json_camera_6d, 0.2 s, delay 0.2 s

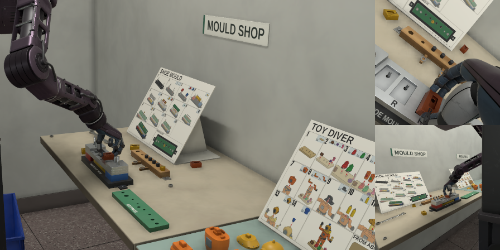R -251 88 1602, -13 93 34, 87 -5 49, 30, tips 13 17 104, 20 59 106, 5 60 105, -8 35 47, -18 35 43. Base. Camera 594, 4 -96 -27
{"arm": {"position": [-0.251, 0.088, 1.602], "rotation": [-0.476, -0.356, 0.805, 0.870, -0.054, 0.490], "gripper": 0.030, "thumb": [0.013, 0.017, 0.104], "index": [0.020, 0.059, 0.106], "middle": [0.005, 0.060, 0.105], "ring": [-0.008, 0.035, 0.047], "little": [-0.018, 0.035, 0.043]}, "base": [0.000, 0.000, 0.000]}

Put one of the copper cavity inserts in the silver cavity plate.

{"arm": {"position": [-0.250, 0.091, 1.603], "rotation": [-0.484, -0.291, 0.825, 0.873, -0.096, 0.478], "gripper": 0.015, "thumb": [0.014, 0.027, 0.103], "index": [0.019, 0.053, 0.105], "middle": [0.005, 0.057, 0.104], "ring": [-0.008, 0.034, 0.048], "little": [-0.018, 0.035, 0.043]}, "base": [0.000, 0.000, 0.000]}
